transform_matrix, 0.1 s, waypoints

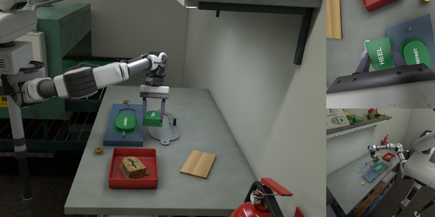R 724 -40 95, -3 -35 -94, -100 9 0, 56. Base. Camera 685 -1203 607, 6 92 -38, 100 -4 5
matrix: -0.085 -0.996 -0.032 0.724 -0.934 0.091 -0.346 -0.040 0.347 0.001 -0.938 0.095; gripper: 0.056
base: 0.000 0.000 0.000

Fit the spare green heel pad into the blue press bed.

matrix: -0.111 -0.993 -0.047 0.706 -0.934 0.120 -0.336 -0.007 0.339 0.006 -0.941 0.095; gripper: 0.040
